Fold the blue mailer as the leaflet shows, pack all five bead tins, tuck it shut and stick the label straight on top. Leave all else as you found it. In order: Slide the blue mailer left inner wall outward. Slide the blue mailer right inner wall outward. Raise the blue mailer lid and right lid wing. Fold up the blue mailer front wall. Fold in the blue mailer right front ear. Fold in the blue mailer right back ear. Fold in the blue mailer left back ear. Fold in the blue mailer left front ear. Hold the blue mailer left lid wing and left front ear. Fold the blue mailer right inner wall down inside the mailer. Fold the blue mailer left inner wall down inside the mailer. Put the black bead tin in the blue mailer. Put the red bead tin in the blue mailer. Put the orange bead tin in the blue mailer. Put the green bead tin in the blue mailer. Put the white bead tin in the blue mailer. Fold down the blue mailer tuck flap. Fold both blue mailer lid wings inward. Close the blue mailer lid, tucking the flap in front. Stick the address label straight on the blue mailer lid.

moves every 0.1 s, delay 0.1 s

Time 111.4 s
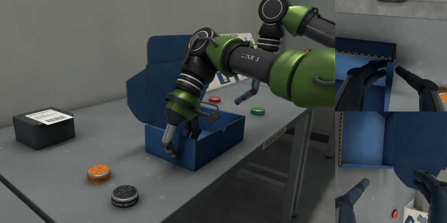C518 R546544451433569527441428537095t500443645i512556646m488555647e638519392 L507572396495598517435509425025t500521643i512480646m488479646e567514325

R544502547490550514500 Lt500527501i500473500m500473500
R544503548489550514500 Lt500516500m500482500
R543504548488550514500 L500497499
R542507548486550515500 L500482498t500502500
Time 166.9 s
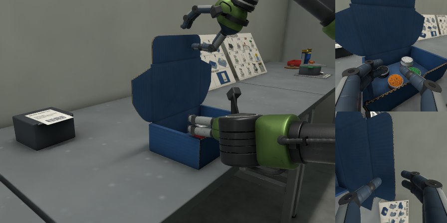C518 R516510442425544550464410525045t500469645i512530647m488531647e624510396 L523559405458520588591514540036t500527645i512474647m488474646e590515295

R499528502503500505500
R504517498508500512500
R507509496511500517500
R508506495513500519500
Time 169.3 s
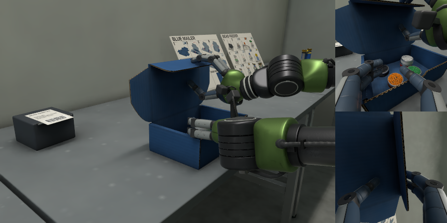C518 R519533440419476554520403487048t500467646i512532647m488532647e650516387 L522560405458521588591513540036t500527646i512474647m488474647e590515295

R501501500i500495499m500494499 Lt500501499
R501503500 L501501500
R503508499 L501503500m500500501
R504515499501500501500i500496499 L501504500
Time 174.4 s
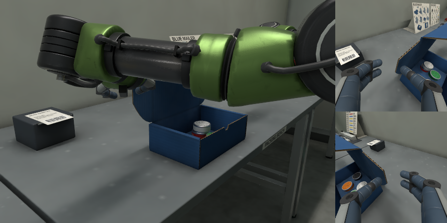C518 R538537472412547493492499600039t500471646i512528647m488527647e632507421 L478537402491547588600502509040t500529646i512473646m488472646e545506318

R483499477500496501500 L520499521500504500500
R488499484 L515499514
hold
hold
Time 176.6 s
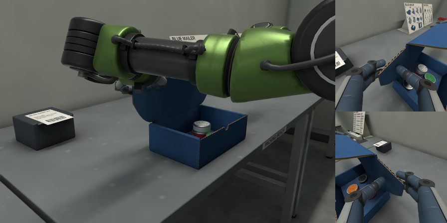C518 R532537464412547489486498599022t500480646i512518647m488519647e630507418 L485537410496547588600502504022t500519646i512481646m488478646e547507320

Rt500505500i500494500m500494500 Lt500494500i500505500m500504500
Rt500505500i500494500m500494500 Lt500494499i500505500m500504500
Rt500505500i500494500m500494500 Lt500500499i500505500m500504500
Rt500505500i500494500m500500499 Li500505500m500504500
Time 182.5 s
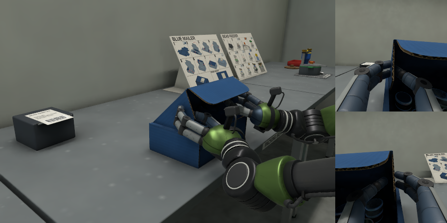C518 R544551441424471558561496579020t500481644i512519646m488518646e655516385 L510552402430471565567503574000t500508643i512495644m488494644e583516301

Ri500506500m500506500
Ri500499501m500499501
Rm500497501 Lm500510495
Rt500499500
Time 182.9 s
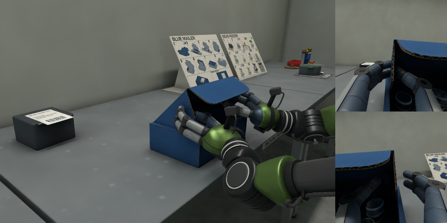C518 R543552441424471558561496579047t500469646i512533646m488533646e655516385 L510552402430471565567503574000t500508643i512495644m488494644e583516301

R501498500
R509502493i500499500m500499500
R524508482
R538515471
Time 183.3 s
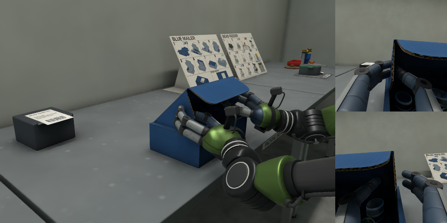C518 R545552440424471558561496579046t500468646i512531647m488531647e656516385 L510552402430471565567503574000t500508643i512495644m488494644e583516301

R546517465
R543514467501501496500
R533508473502502489500
R520500480503504481500
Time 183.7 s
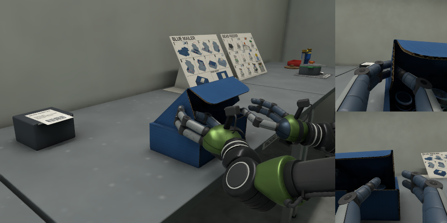C518 R559557430423473558562494578046t500468646i512531647m488531647e666515379 L510552402430471565567503574000t500508643i512495644m488494644e583516301

R510493486504505475500
R504490491504506474500
R502490495504506477500
R501491497503505481500
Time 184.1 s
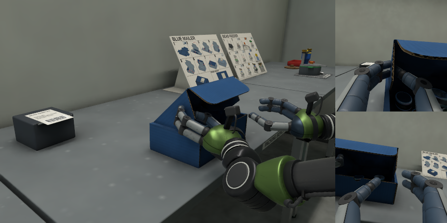C518 R562556425422492562561473574046t500468646i512531647m488531647e681510373 L510552402430471565567503574000t500508643i512495644m488494644e583516301

R501492497503504483500
R501493497502504485500
R501494498502504488500
R500494498502503490500
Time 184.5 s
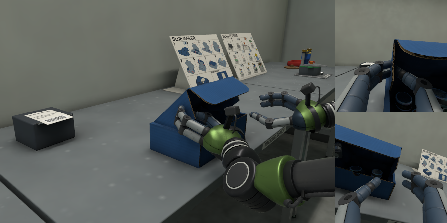C518 R562554424425505565558458570046t500468646i512531647m488531647e688508374 L510552402430471565567503574000t500508643i512495644m488494644e583516301

R500495498502502490500 Lm500510496
R500495498501502490500
R500496498501503490500
R500495498502503488500
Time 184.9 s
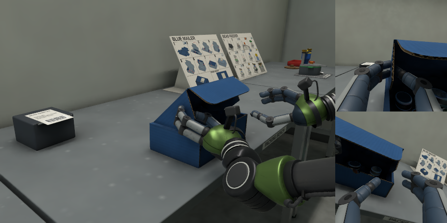C518 R562552423427513567554451568046t500468646i512531647m488531647e691508376 L510552402430471565567503574000t500508643i512495644m488494644e583516301

R500494497503504484500
R500492497503505480500
R500490497504507476500
R500488497505508472500
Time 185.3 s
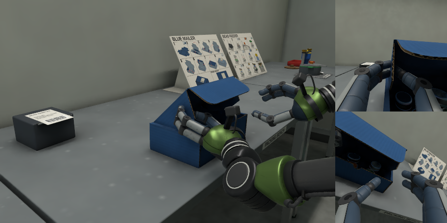C518 R562551422434524571546439564046t500468646i512531647m488531647e691508380 L510552402430471565567503574000t500508643i512495644m488494644e583516301

R500487496505509470500
R499487495505509469500
R498487495505508469500
R496487494505508468500
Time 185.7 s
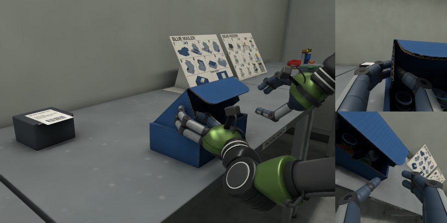C518 R562547421452539579528422556046t500468646i512531647m488531647e682511386 L510552402430471565567503574000t500508643i512495644m488494644e583516301

R495486494503502473500
R493485494499495481500
R491485496494486491500
R489483498490479500500
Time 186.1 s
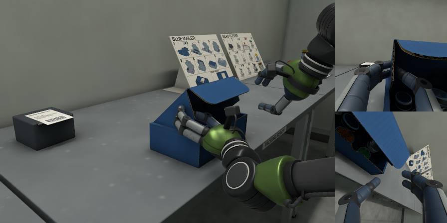C518 R561542419465548580505415553046t500468646i512531647m488531647e667515387 L510552402430471565567503574000t500508643i512495644m488494644e583516301

R487482499488475505500
R486481500487472508500
R485481500487472509500
R485481501487472509500
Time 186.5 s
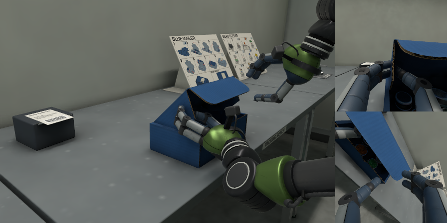C518 R555537418442556559491424564046t500468646i512531647m488531647e668514384 L510552402430471565567503574000t500508643i512495644m488494644e583516301

R482482503486473508500
R478484506486474508500
R470488514486479506500 Lt500478487i500524486m500509497
R463492522486484504500
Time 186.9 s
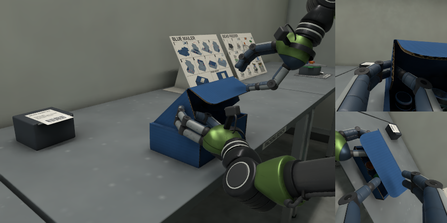C518 R548531419422557528476433571046t500468646i512531647m488531647e664515382 L510552402430471565567503574000t500508643i512495644m488494644e583516301

R468495521489491502500
R481498513
R494499504
R500499500
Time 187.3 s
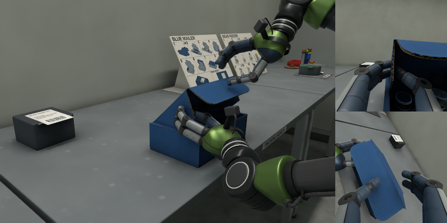C518 R538530425419557512470441575046t500468646i512531647m488531647e649515389 L510552402430471565567503574000t500508643i512495644m488494645e583516301

R501499500500500500500
hold
hold
R501504501497500499500
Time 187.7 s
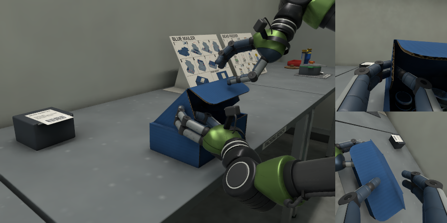C518 R538530425419557512470441575046t500468646i512531647m488531647e648515389 L510552402430471565567503574000t500508643i512495644m488494645e583516301

R501510503494500497500
R501515506490500496500
R500518507489499495500
R499516508488500495500
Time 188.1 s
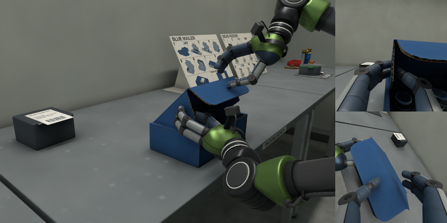C518 R538533426421561508468448579046t500468646i512531647m488531647e647515391 L510552402430471565567503574000t500508643i512495644m488494645e583516301

R497515507487500495500
R497510506489500496500
hold
hold
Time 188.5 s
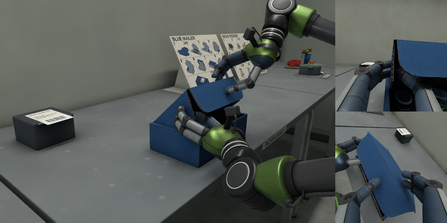C518 R538538428424565498465462586046t500468646i512531647m488531647e642515394 L510552402430471565567503574000t500508643i512495644m488494645e583516301

hold
Rt500502500i500498500m500498500 Lt500480489i500522488m500508497
Rt500504499i500496499m500497499 Lt500491495i500511495m500504498
Rt500510498i500493499m500493499 Lt500501500i500500501m500499500
Rt500514497i500490498m500489498 Lt500502500i500498500m500498500
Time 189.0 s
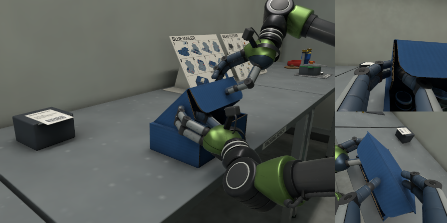C518 R537538428425566497465463586043t500469645i512529646m488530647e642514395 L510552402430471565567503574000t500509643i512494644m488494645e583516301

Rt500510497i500493498m500491498 Lt500502500i500497500m500497500
Rt500507498i500495499m500491498 Lt500503500i500497499m500496500
Rt500501501i500500501m500493499 Lt500506501i500492501m500493501
Rt500499501i500502501m500494499 Li500492501m500493501
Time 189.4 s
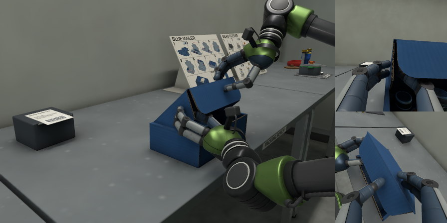C518 R537538428425566497465463586029t500478643i512520645m488528646e641514395 L510552402430471565567504574005t500513643i512491644m488490645e583516301

Rt500498501i500503501m500495499 Lt500504502i500493502m500494502
Rt500498501m500496500 Lt500503501m500496501
Rt500498501i500502501m500497500 Lt500502501
Rt500498501 L501499499
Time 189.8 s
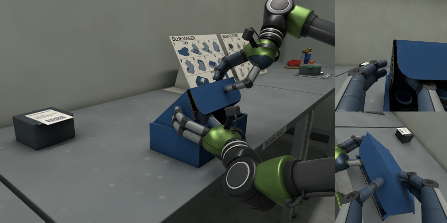C518 R537538428425566498465463586032t500476645i512523646m488528647e641514395 L510552402430471565567504574018t500518645i512483646m488483646e583516301

R500499499i500502500m500498499 L500498499i500499500
hold
Rt500499500 L501498499
R500498499t500499500 L509503491
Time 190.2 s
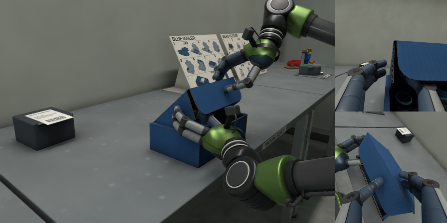C518 R537538428425566498465463586035t500475645i512525646m488528647e641514395 L510551402430471565567504574019t500519645i512482647m488482646e583516301

L521509481
Rm500498500 L531514471
R501499499 L536515466
R502505497504500501500 L537515465
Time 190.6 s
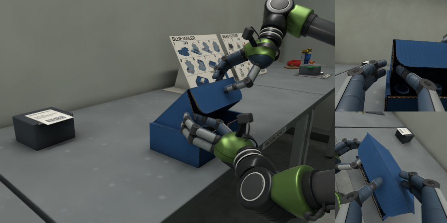C518 R537538428425566497465463586036t500474645i512525646m488528646e641514395 L516555396430471565567504574019t500519645i512482647m488482646e587515297

R504513495510500504500 L536515466
R506520492515500506500 L527511474
R507522491518501508500 L516506485
R506523491519501508500
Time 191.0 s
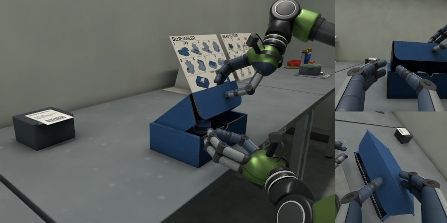C518 R539542426422562504466452581036t500474645i512525646m488528647e645515392 L527559385430471565567504574019t500519645i512482647m488482646e593514289

R505523492519500508500
R505522493517500507500
R506522494515500506500
R505517495511500504500
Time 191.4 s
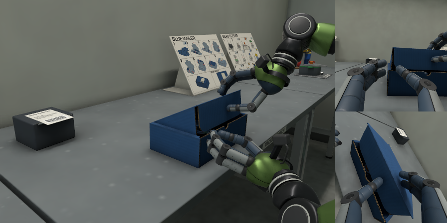C518 R540549424417553517472433569036t500473645i512525646m488528647e655516385 L528559385430471565567504574019t500519645i512482647m488482646e594514288

hold
hold
hold
hold
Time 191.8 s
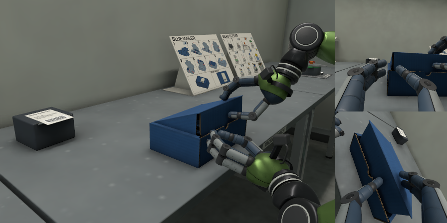C518 R541552423415549520473428564036t500473645i512525646m488528647e660515383 L528559385430471565567504574019t500519645i512482647m488482646e594514288

hold
hold
L500500500
hold
hold
L501500500
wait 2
R500501498494500497500m500498500
R500501496487500495500m500499500
R501503494483500493500t500499500i500501500m500501500
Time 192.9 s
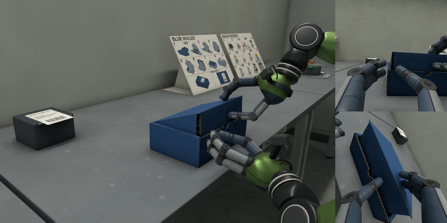C518 R541552423416550520473429565036t500473645i512525646m488529647e660515383 L528560385430471565567504574019t500519645i512482647m488482646e594514288

R502505493483500494500t500497500i500503500m500501500
R503510492487500495500t500496500i500504500m500502500
R504514493492500497500t500494500i500507500m500503500
R505517494496500498500t500489500i500511500m500507499
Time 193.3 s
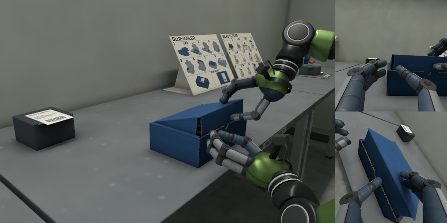C518 R542554421420559510469444577043t500471645i512528646m488534647e656516385 L528560385430471565567504574019t500519645i512482647m488482646e594514288

R505518496m500507499
R504517497
R503516498
R502515499
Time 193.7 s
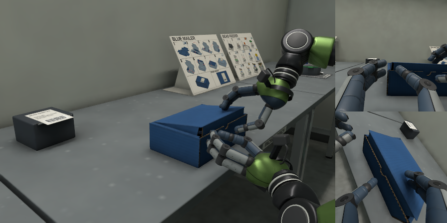C518 R543560419421560508468447578062t500461645i512537646m488543646e656516385 L528560385430471565567504574019t500519645i512482647m488482646e594514288

R501513499m500499500
Rm500497500
R501504500m500496500
hold
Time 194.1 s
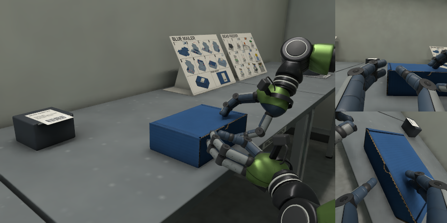C518 R543564419421560508468447578064t500460645i512538646m488545646e656516385 L528560385430471565567504574019t500519645i512482647m488482646e594514288

R501498500m500494500
R501484500m500494501
R500468500m500493501
R500455499
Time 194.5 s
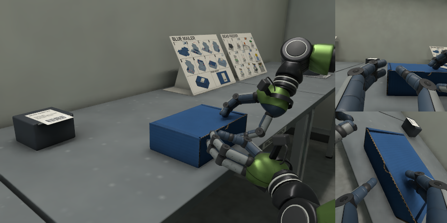C518 R544563419421560508468447578062t500460645i512538646m488541646e656516385 L528560385430471565567504574019t500519645i512482647m488482646e594514288

R500453499m500499500
R501466499m500501500
hold
hold
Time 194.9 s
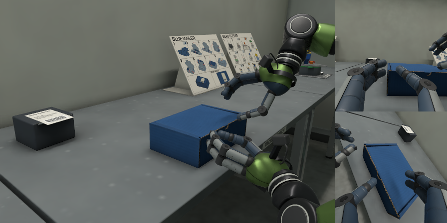C518 R543549419421560508468447579061t500460645i512538646m488538647e656516385 L528560385430471565567504574019t500519645i512482647m488482646e594514288

hold
hold
hold
R499500504506486500500t500504501i500496501m500496500 L485498494487499503500t500505500i500496500m500495500
R498500508513472500500t500505501i500495501m500495500 L469496488473497506500t500510500i500490500m500490500
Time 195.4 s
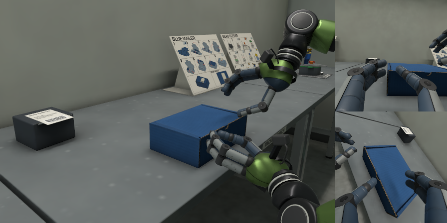C518 R544548419421560508468447579061t500460645i512538646m488539647e656516385 L528560385430471565567504574019t500519645i512482647m488482646e594514288

R497500512517461500500t500505500i500495500m500495500 L455494482462495509500
R497501512518459499500t500505500i500495500m500495500 L451494480460494509500m500494500
R497501512518459499500t500506500i500495500m500495500 L450495480459494509500
R497500511519458499500t500505500i500495500m500495500 L450495480459494509500t500501500
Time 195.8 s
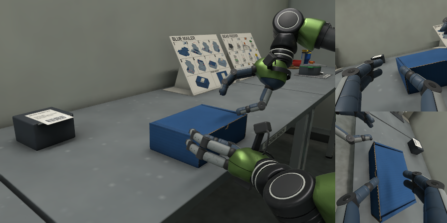C518 R543548422421561488443436552050t500466646i512533647m488534647e647515390 L516559381430490570563535569038t500528645i512473647m488473647e603512287

R497500511519457499500t500506500i500495500m500494500 L450495480458494509500
R496500511520456498500t500506500i500495500m500494500 L448495479456494509500
R496500511521455498500t500506500i500495500m500494500 L447495479455493510500
R495500512521454499500t500506500i500495500m500494500 L445495479454493510500
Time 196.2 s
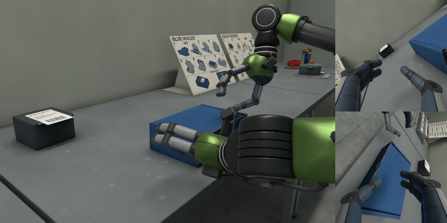C518 R542549426434566465428431504037t500473646i512527647m488527647e636513398 L499558375425515565554570546040t500529645i512472647m488472647e604513290

R495500511521453499500t500506500i500495500m500494500 L445495479454493510500
R495500511521453499500t500506500i500495500m500494500 L446495480453493510500
R496500509519458499500t500506500i500495500m500494500 L453495483459494509500
R498499506513473499500t500506500i500495500m500494500 L470497489472496505500
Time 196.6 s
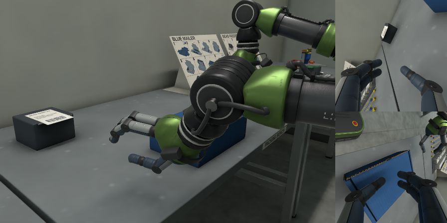C518 R540549429458577453441437450023t500480646i512521647m488520647e626510403 L480557367418535545542590506040t500529645i512472647m488472647e592515296

Rt500506500i500495500m500494500 L487499495
R502499500502497500500t500506500i500495500m500494500 L499500499496499500500
R502499499t500506500i500494500m500494500
Rt500506500i500494500m500494500
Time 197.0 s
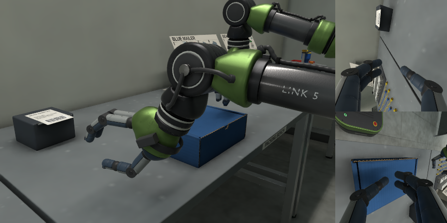C518 R539549431470583453455444430009t500488646i512515647m488513647e623509404 L471556364415541533538591485040t500529645i512472647m488472647e585516300

Rt500506500i500494500m500494500 L501500501
Ri500494500m500494500
Ri500494500
R500499500t500505497i500496498m500495498 L501500500
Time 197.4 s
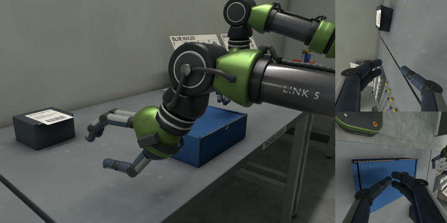C518 R540549431470583453455444430000t500494646i512508647m488506647e623509404 L472556364415541533538591486040t500529645i512472647m488472647e585516300

Rt500506497i500496498m500494497
Rt500508496i500494497m500492496
R501500500t500511494i500492496m500491495
Rt500505497i500496498m500495497
Rt500501500i500499500m500499500
Rt500501500m500498500 L501499500
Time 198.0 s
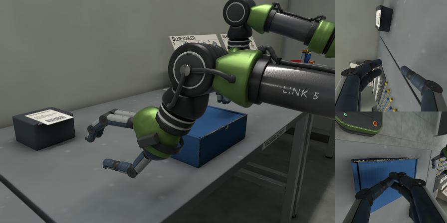C518 R539549431470583453455444430000t500497644i512505646m488504646e623509404 L472556364415541533538591486040t500529645i512472647m488472647e585516300

R501495499i500499500e499496500 L501495500e499496501
R501488499t500501500i500499500m500498499e499488500 L501487500e499488501
R501479500e499479500 L501479500e499480501
R501475500i500500499e499475501 L501475500e499475501
R501478500e499478501 L501478500e499478501
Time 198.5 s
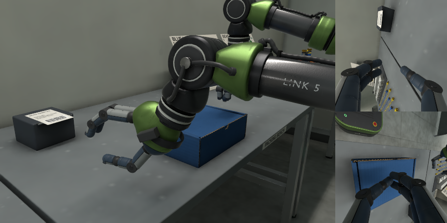C518 R539546431470583453455444430000t500496645i512505646m488504647e623506404 L472553364415541533538591486040t500529645i512472647m488472647e585513300

R501486499e499486500 Le499486501
Ri500499500
Rt500502499
hold
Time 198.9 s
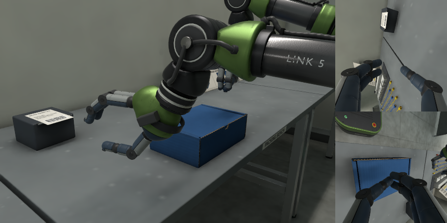C518 R540541431470583453455444430000t500496645i512506646m488504647e623500404 L472547364415541533538591486040t500529645i512472647m488472647e585507301

Rt500501499 L501498499
R501499500
hold
Rt500502499
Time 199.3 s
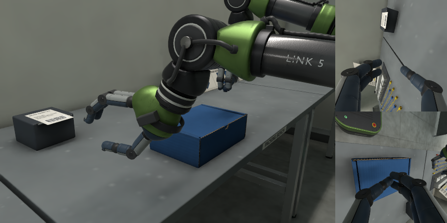C518 R539541431470583453455444430000t500496645i512506646m488504647e623500404 L472547364415541533538591486040t500529645i512472647m488472647e585507300

Rm500497499
hold
B506504494
Rm500498499 B517512482
B531521468
